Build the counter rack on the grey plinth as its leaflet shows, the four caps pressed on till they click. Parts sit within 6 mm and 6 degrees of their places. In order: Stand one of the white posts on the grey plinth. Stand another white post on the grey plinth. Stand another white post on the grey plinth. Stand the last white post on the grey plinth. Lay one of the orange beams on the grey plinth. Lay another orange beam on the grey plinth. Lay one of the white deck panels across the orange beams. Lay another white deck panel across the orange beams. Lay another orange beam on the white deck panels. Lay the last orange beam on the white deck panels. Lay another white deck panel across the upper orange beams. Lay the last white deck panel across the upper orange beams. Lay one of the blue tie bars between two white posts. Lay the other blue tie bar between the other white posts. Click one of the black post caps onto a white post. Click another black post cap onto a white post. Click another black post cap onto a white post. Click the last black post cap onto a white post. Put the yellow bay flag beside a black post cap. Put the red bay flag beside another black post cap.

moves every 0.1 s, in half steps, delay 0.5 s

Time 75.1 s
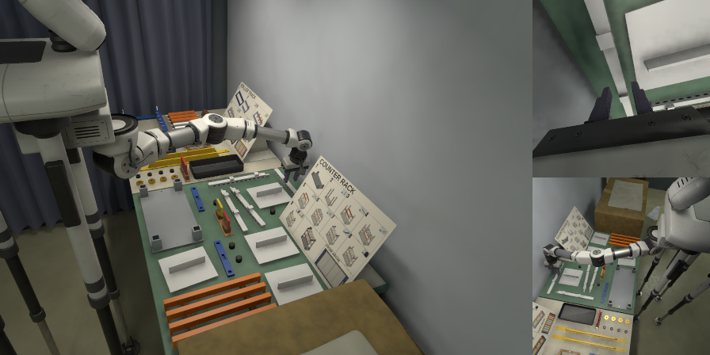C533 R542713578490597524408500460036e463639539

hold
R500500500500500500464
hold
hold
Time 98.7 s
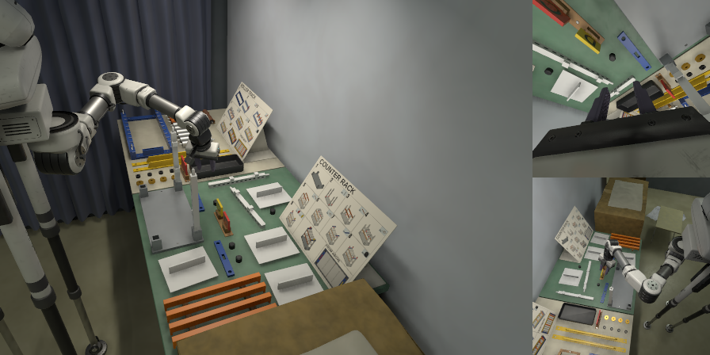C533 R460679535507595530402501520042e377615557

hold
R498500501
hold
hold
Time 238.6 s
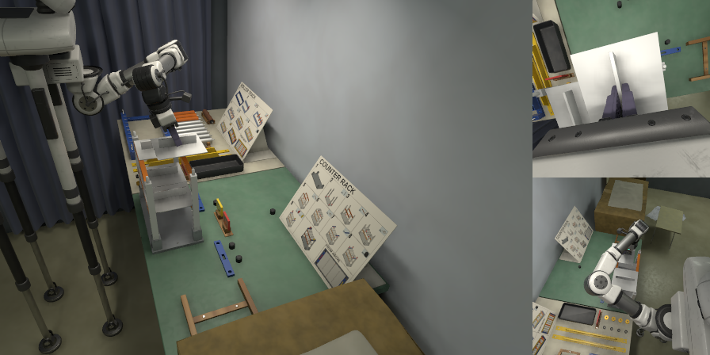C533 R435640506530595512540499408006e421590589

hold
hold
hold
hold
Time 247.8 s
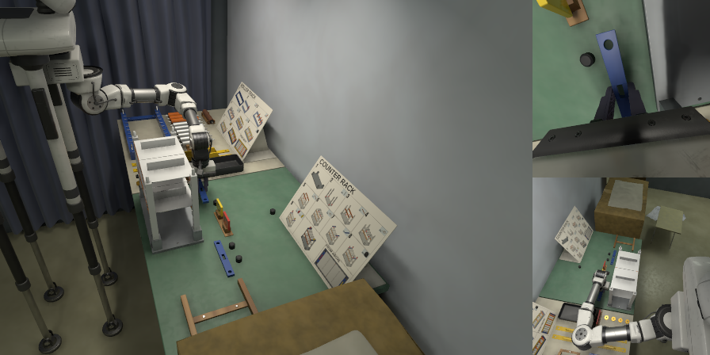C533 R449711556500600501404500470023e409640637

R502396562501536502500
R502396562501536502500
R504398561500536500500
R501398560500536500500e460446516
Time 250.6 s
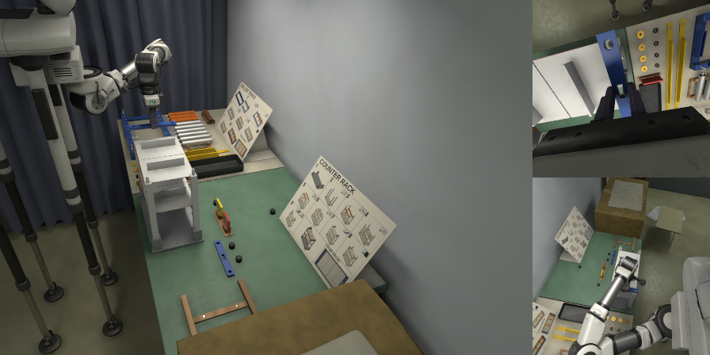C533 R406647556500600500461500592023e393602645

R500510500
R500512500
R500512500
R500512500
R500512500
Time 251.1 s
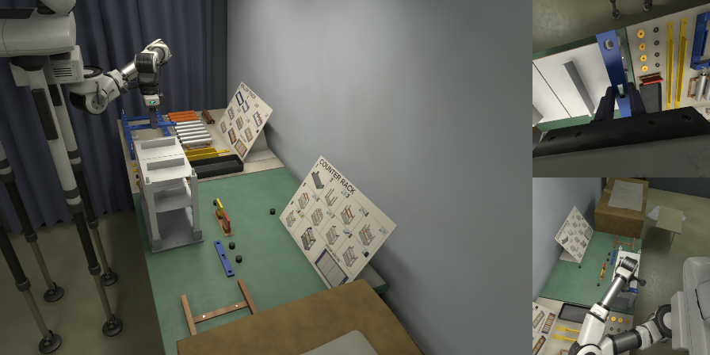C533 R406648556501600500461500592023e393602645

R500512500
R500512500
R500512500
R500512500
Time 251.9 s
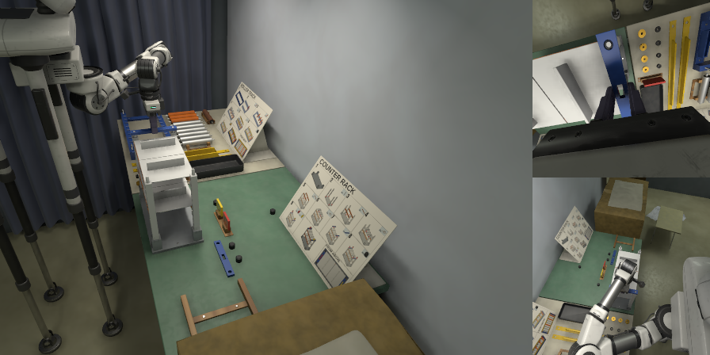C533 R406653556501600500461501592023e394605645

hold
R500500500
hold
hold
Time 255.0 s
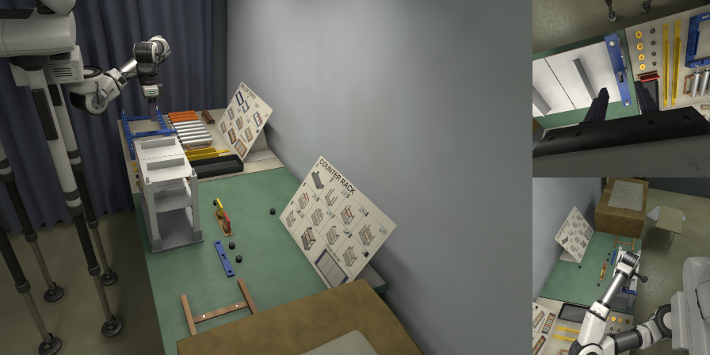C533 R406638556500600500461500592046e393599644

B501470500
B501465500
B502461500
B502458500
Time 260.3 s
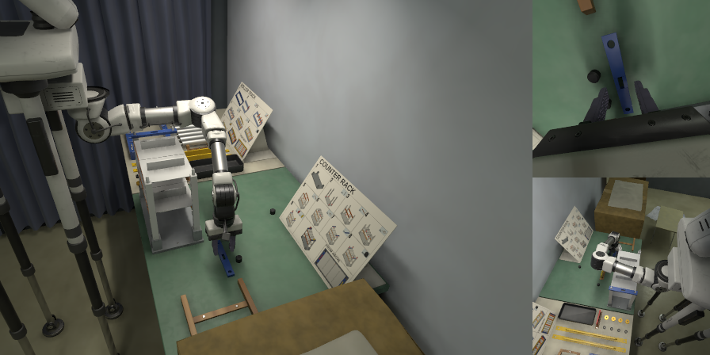C533 R480716468500600500408500462046e453627548

R500536500
R500520500
hold
hold
R500500500500500500460
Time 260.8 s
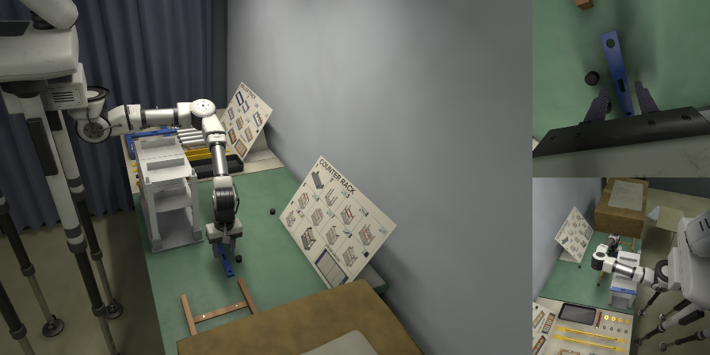C533 R480722468500600500408500462046e453629548

R500500500500500500460
R500500500500500500460
R500500500500500500460
R500500500500500500472
hold
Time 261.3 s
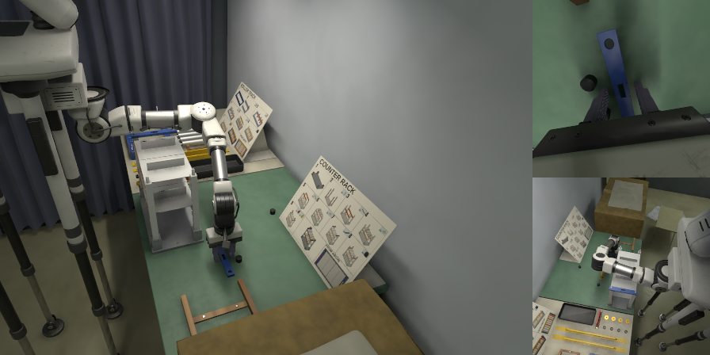C533 R480725468500600500408500462046e454632547

hold
hold
hold
hold
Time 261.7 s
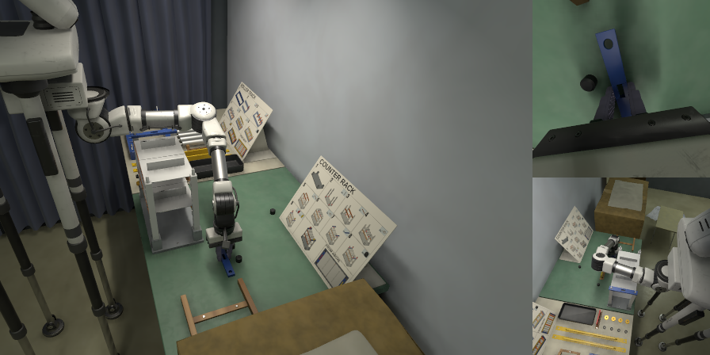C533 R480725468500600500408500462023e454632547

R499464498500496500500
R497428500500492500500
R494404502502480499500
R491404504500468500500
R488406504500462500500
R486410505500460500500
R485412503500460500500
R486414505501458502500
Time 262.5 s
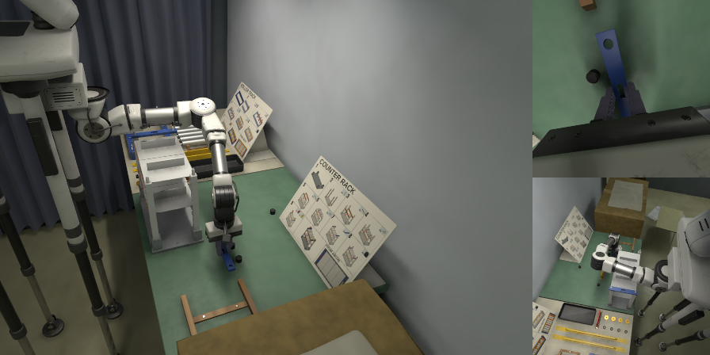C533 R479714468501600501410501456023e453625549

R488414504501458502500
R488414504500458500500
R488412504500460500500
R486412505500460500500e485470513
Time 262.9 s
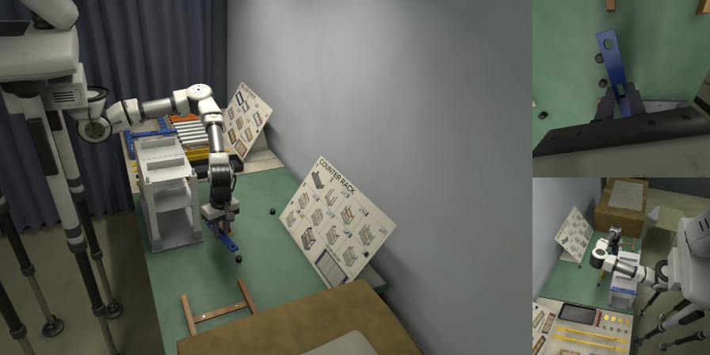C533 R477698469501600500423501436023e451617552

R482416505501460502500e489486515
R476422507501458502500e493498517
R466428511502460499500e491496519
R456434514502460499500e490500521
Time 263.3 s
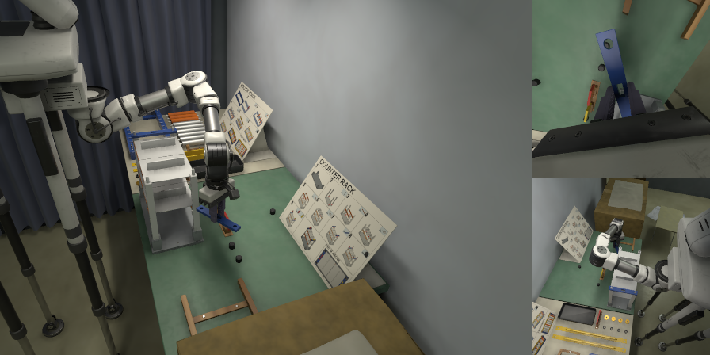C533 R474680470501600500445501417023e448606554

R448442519500460500500e487500526
R439448521501458502500e481486528
R431454524501458502500
R427456524501458502500e473476528
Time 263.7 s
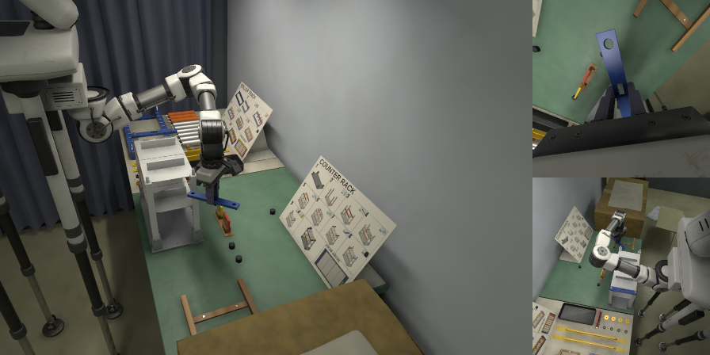C533 R470664471500600500471500404023e445602557

R425458525500460500500e478494532
R428460526498460501500e476490529
R430472525500462503500e469476526
R436486520501466502500e480490524
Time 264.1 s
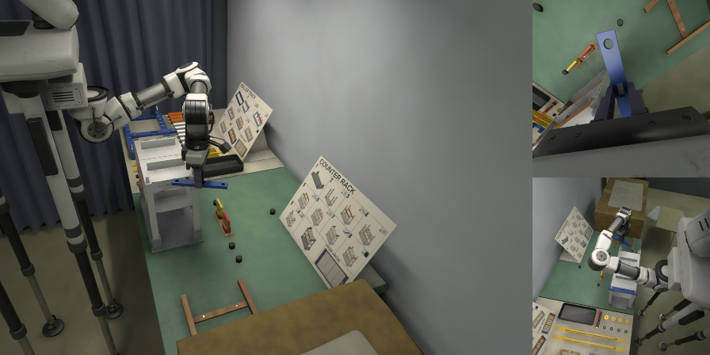C533 R457651475501600501503501400023e440599564

R458510513501478502500e502522513
R482526505e513534505
R496524501
R499510498500498500500
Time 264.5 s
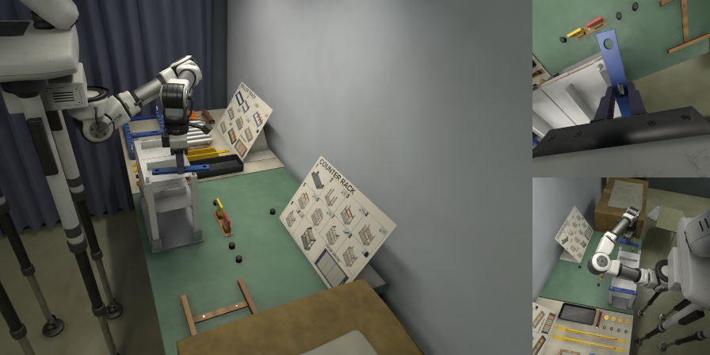C533 R444644480501600500527500404023e437597569

hold
R500500500500500500500
hold
hold
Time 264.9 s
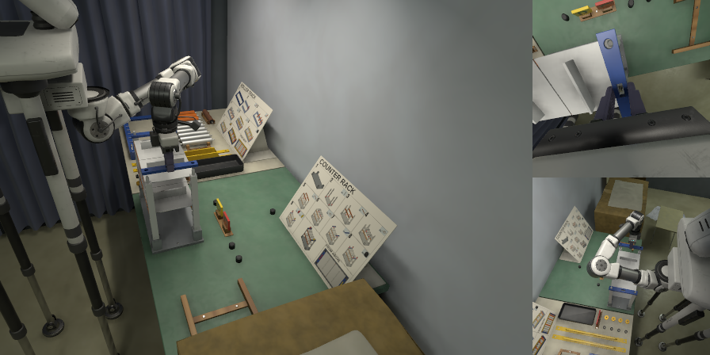C533 R437647482500600500539500408023e436600572

R500498500
hold
hold
R500502500
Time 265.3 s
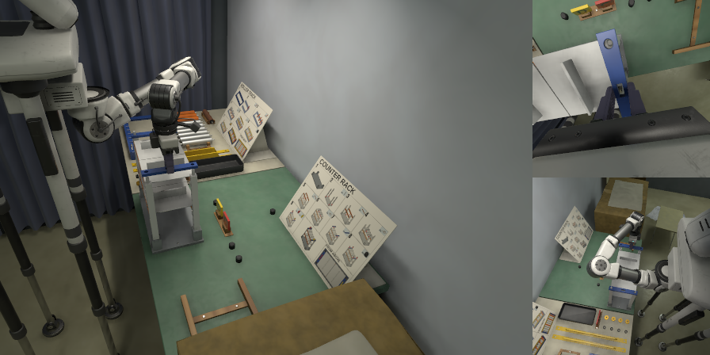C533 R437647482500600500540500408023e436599572

R500506500
R500510500
R500512500
R501512502
R501512502
R500512500
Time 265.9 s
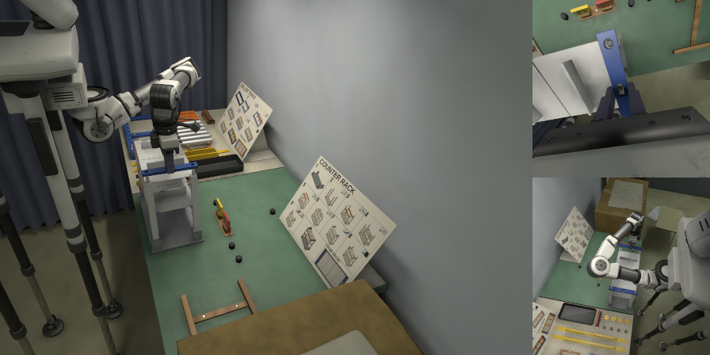C533 R437647482500600500540500408023e436599572

R500512500
R500512500
R500512500
R500512500
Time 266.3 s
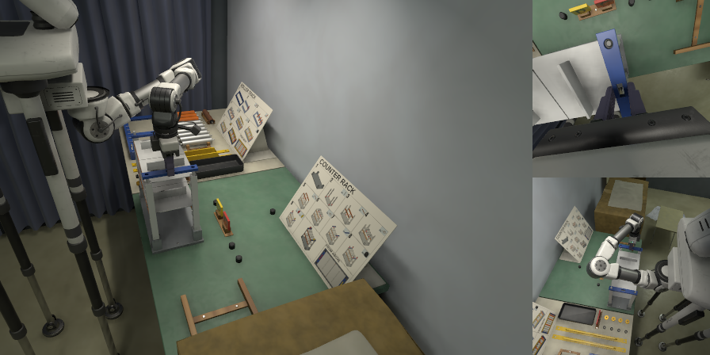C533 R437650482500600500540500408023e436600572

R500512500
R500512500
R500510500
hold
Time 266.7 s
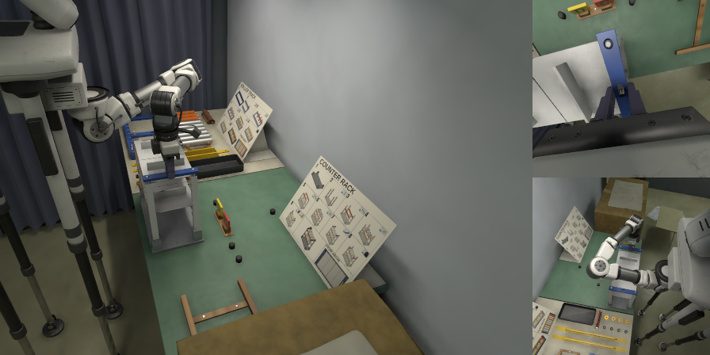C533 R437652482500600500540500408023e436601572

R500500500
hold
hold
hold
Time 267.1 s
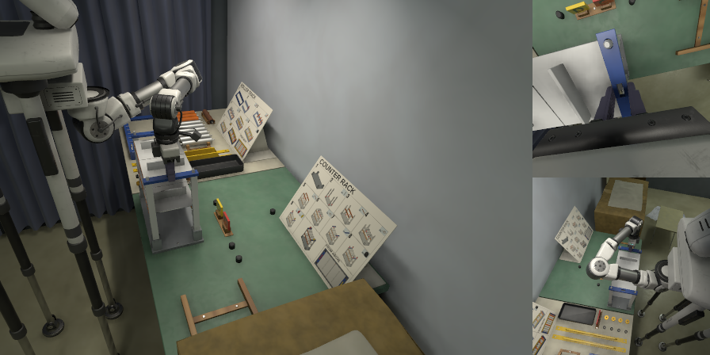C533 R437654482500600500540500408023e436602572

hold
hold
R500500500500500500512
hold
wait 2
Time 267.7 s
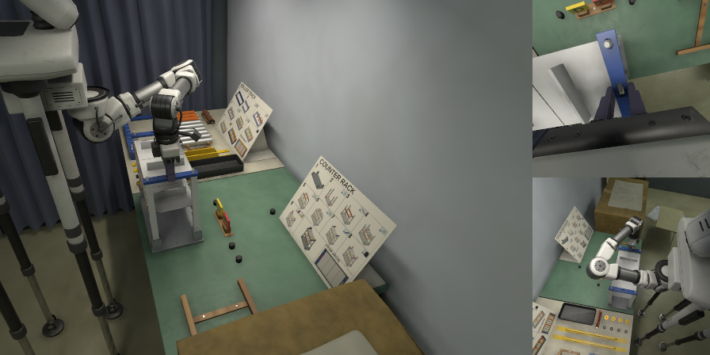C533 R437654482500600500540500408023e436602572

hold
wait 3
R509472496
R525448487500500500509
R554452469
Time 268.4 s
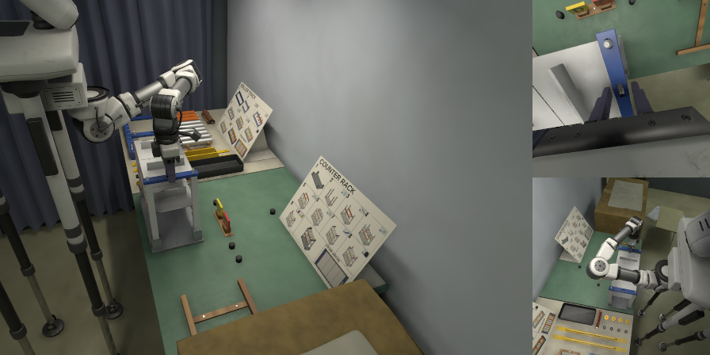C533 R437654482500600500540500408035e436602572

R582482453
R597514450499500498500
R598538459
R586564477e531542471
R573584493e525552487
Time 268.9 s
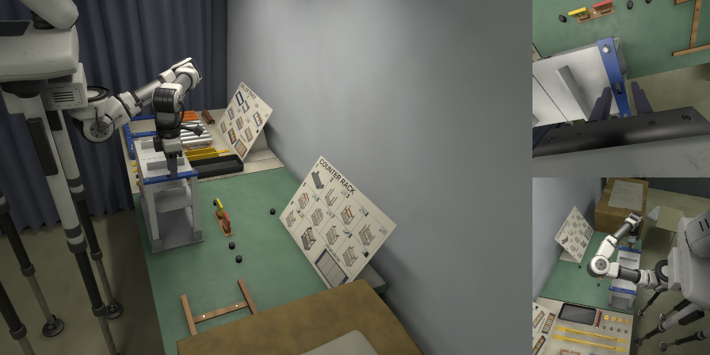C533 R442647480500600500540500408041e437599569

R557600509e517556503
R549606517e509552513
R542608522e508558514
R542608525
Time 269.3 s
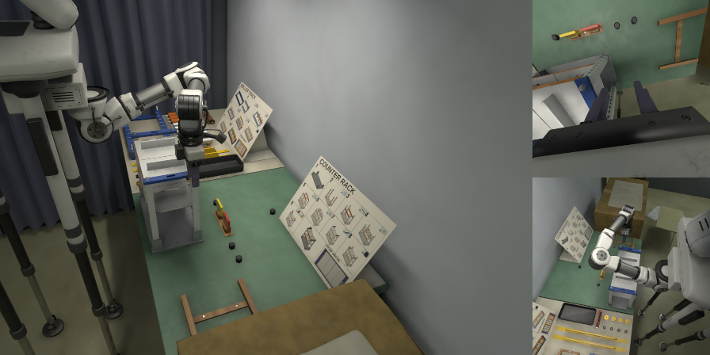C533 R461653472500600500540500408044e444603560

R540608523
R540606523
R540606523
R539604524
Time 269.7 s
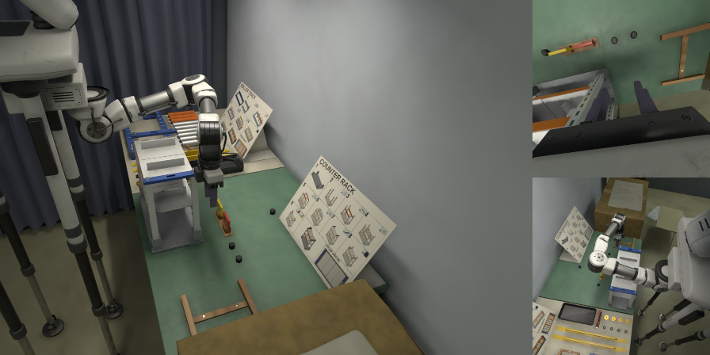C533 R470671474500600500540500408044e446611561

R534600520
R528592515
R516572509
R507548503
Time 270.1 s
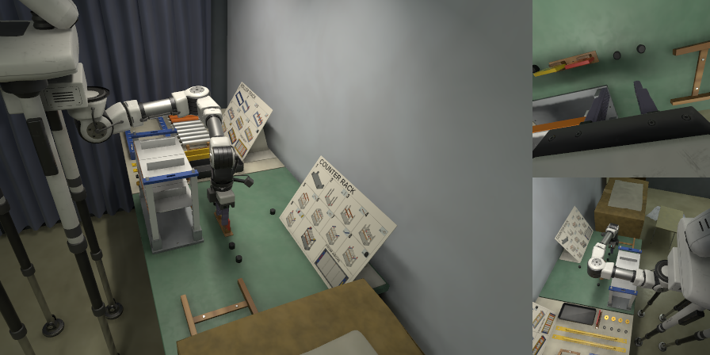C533 R480695479500600500540500408044e448625563

R500524500
R500508500
hold
hold
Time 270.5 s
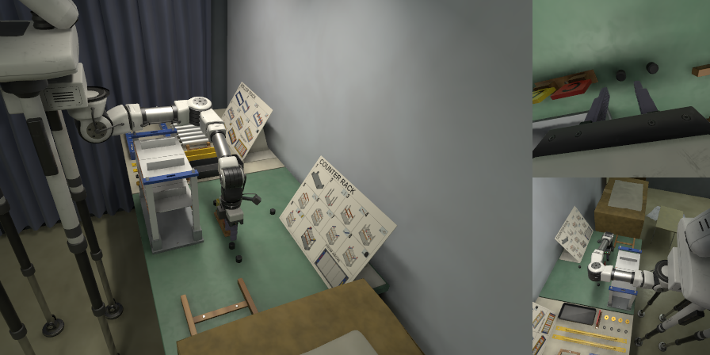C533 R485713482500600500540500408044e448634562

hold
Re504472495
hold
Re505454487
hold
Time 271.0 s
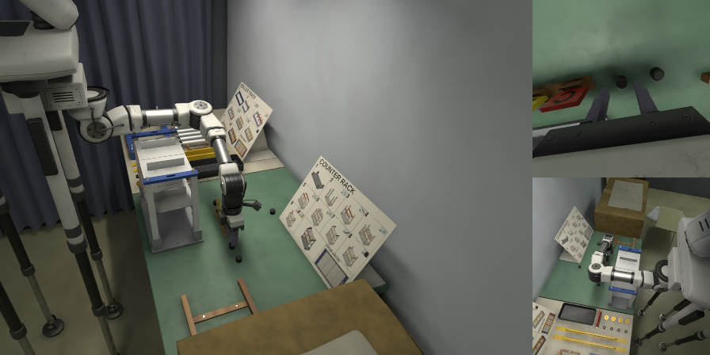C533 R486716482501600500540500408044e448636562

hold
hold
hold
R500522500500498500500
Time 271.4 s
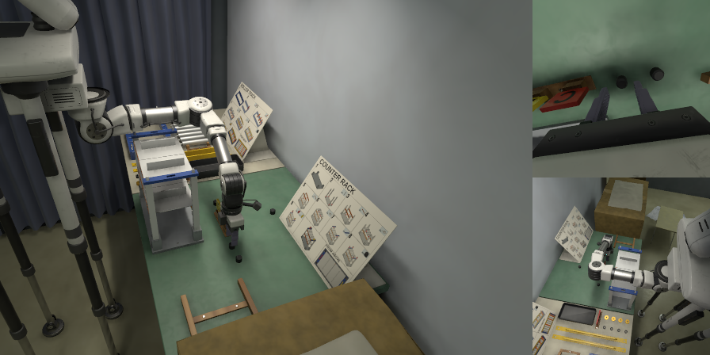C533 R485716482501600500540500408044e449632561

R502542499
R502548499
R500534500
R500518500
hold
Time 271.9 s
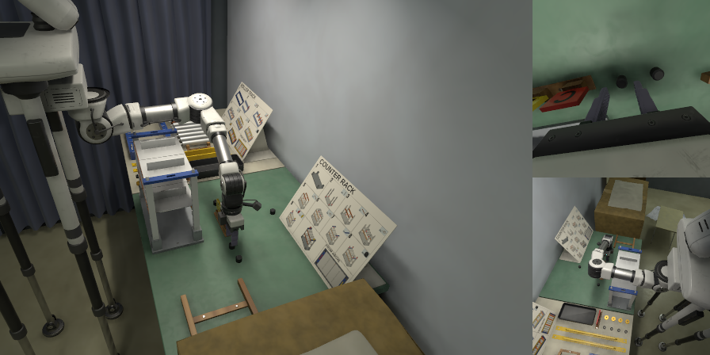C533 R486716482501600500540500408044e449629560

hold
R500500500500500500460
R500500500500500500460
R500500500500500500460
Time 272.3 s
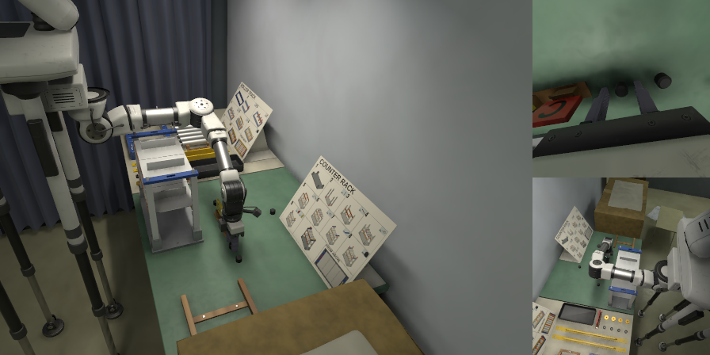C533 R486724482501600500540500409044e450633559

R500500500500500500461
hold
hold
hold
hold
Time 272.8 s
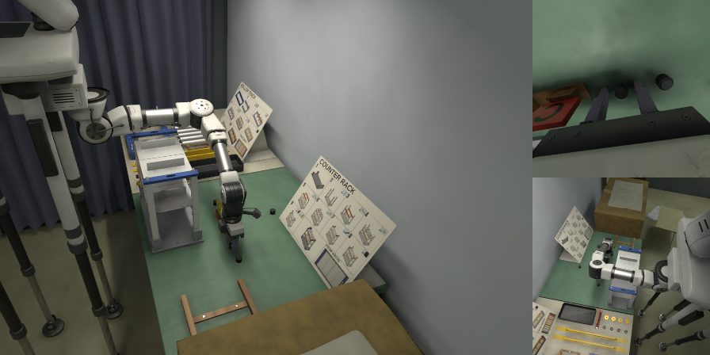C533 R486725482501600500540500409039e450634559

R496464498
R492430496
R476402487
R461400479
R452398473
R449400472
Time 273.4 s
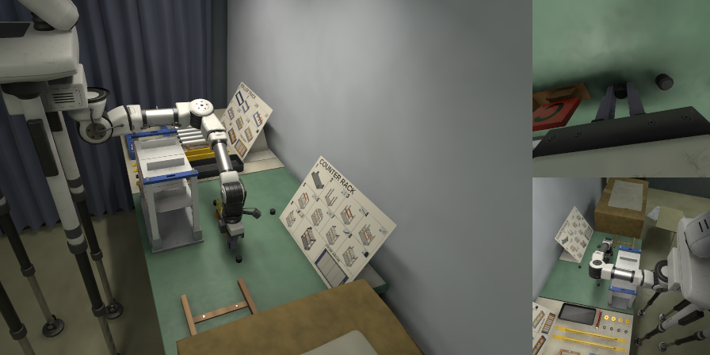C533 R486725482501600500540500409021e450633559

R446402472500500500500
R445402470
R445400470
R446400472
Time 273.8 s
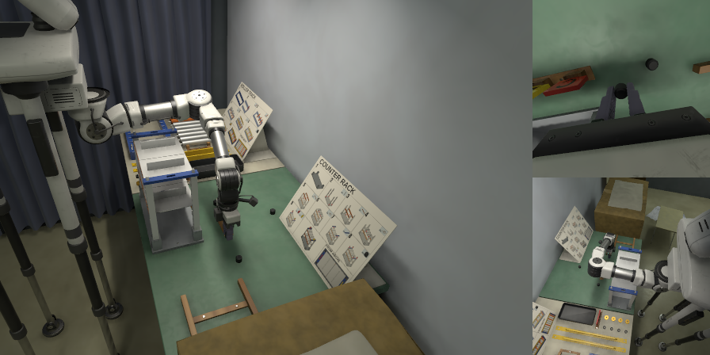C533 R481708480501600500541499409021e449624560

R444402473
R440404476e496470491
R431408485e499488498
R423414495e495488503
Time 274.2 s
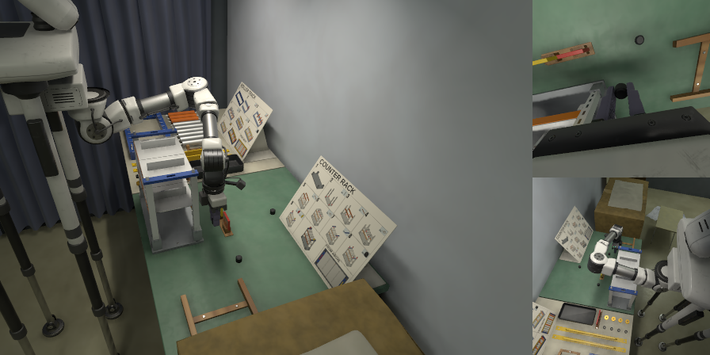C533 R471688474502600500541499409021e447612560

R417424507e496500508
R411428516e492496513
R407438524e485486518
R406444529
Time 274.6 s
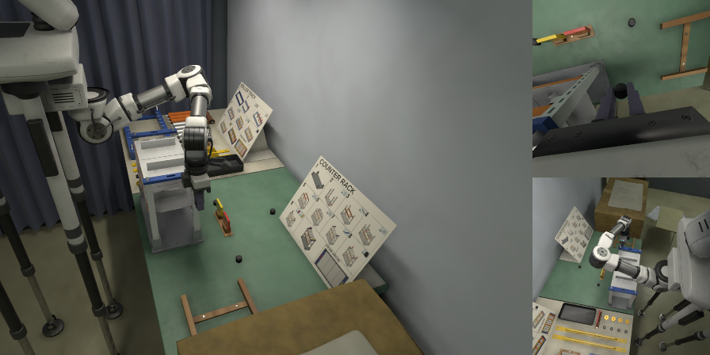C533 R459668468502600500541499409021e444602558

R407458531
R415476528
R444504517
R476522507
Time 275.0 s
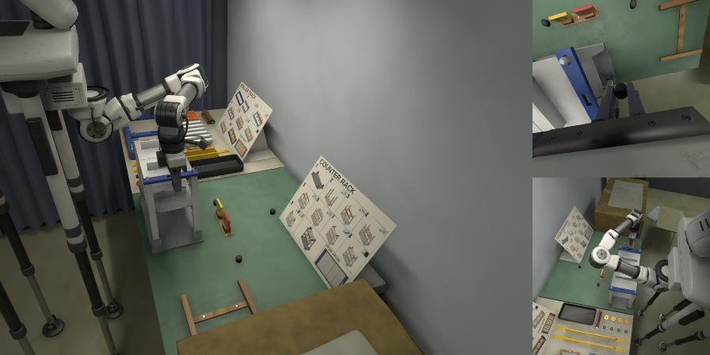C533 R442652469502600499540498409021e443601560

R496522501
hold
R500502500
hold
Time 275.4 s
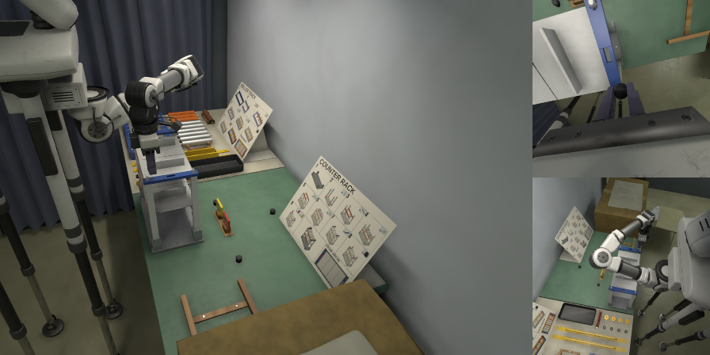C533 R422643475502600499540499409021e438595564

hold
R500502500
R499508498
R497512500
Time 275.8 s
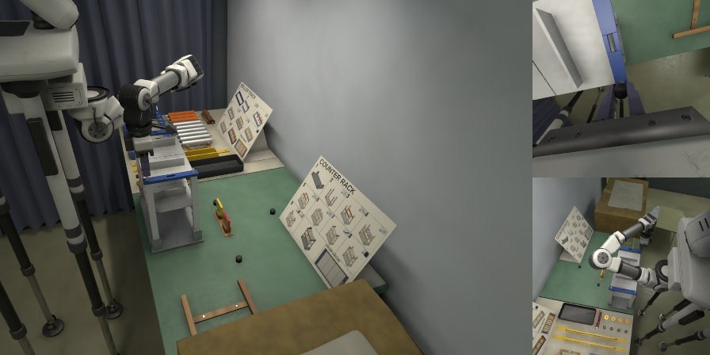C533 R421647476501600499540499409021e439596564

R497512500
R497510500
R500512500
R500512500
R500516500e506512498
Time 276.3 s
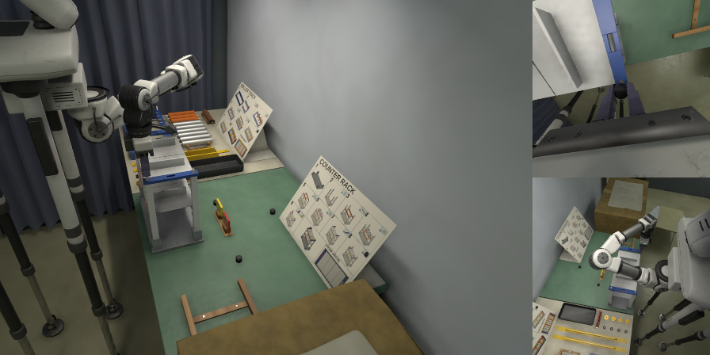C533 R421647476501600499541499409021e439596564

R500500500
hold
hold
hold
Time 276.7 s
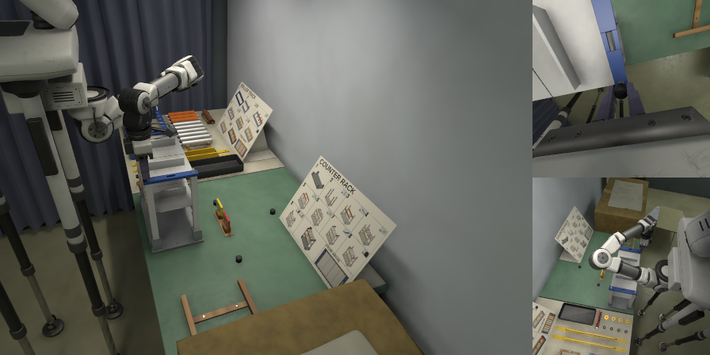C533 R420649475501600499540499409021e439596564

hold
hold
R500492500
R500484500
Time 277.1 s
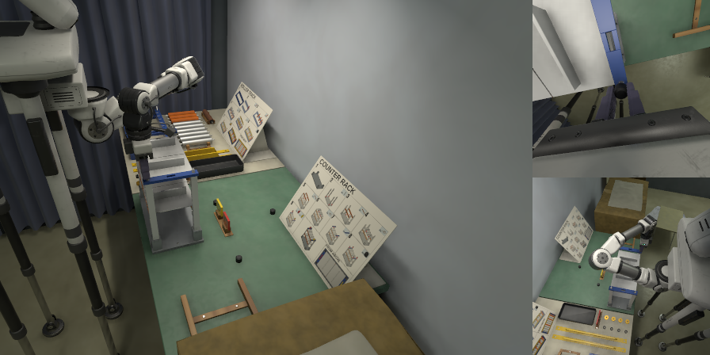C533 R421649475501600499540499409021e439597564

hold
hold
R501500502
hold
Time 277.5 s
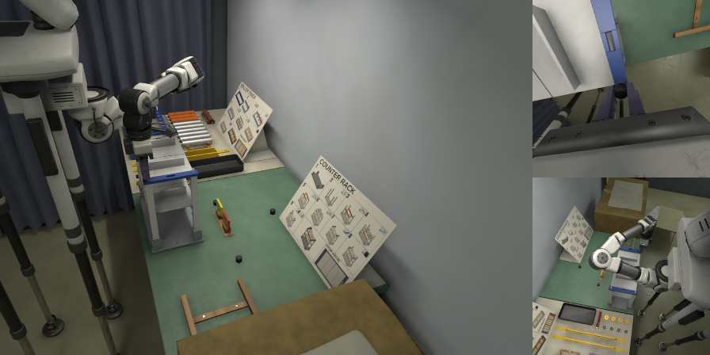C533 R420649475501600499540499409021e439597564

hold
hold
R500502500
R500508500
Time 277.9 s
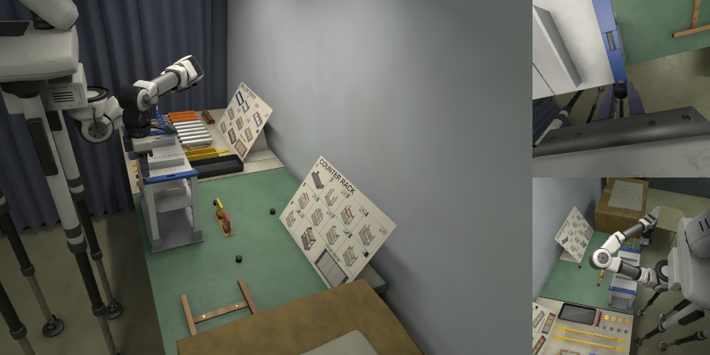C533 R420647475501600499540499409021e439596564

R498512501
R498512501
R500512500
R500512500
R500514500
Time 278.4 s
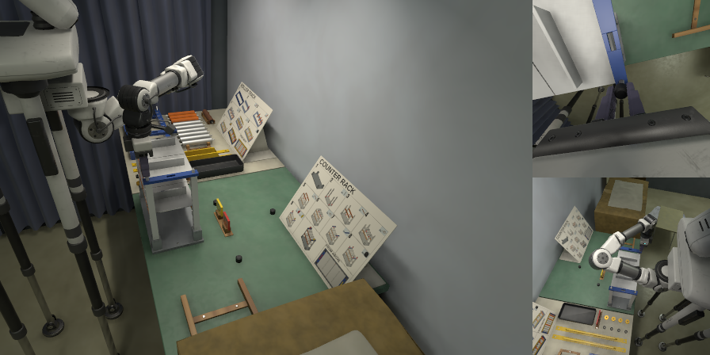C533 R420647475501600499540499409021e439596564

R500500500
hold
hold
hold
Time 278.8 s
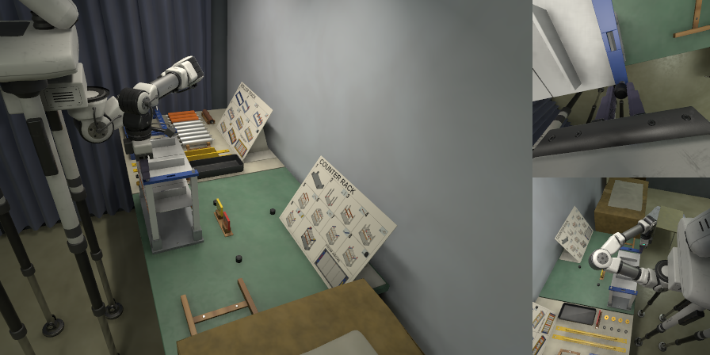C533 R420649476502600499540499409021e439597564

hold
hold
R500490500
R500482500
